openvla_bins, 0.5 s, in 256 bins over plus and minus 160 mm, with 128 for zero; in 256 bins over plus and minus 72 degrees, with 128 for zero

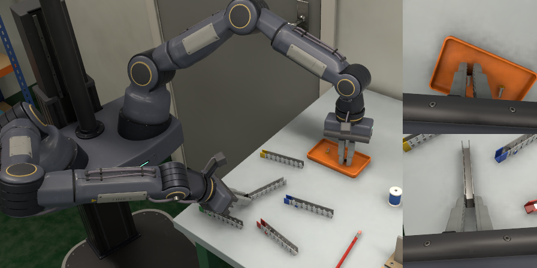R 102 159 1300, 73 25 63, 46 50 -73, 13. L 370 66 1364, 7 85 52, -91 -17 39, 9. Camera 945, -12 -78 -61

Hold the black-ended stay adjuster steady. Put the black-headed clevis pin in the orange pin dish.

128 128 128 128 128 128 0 128 128 129 128 128 128 55
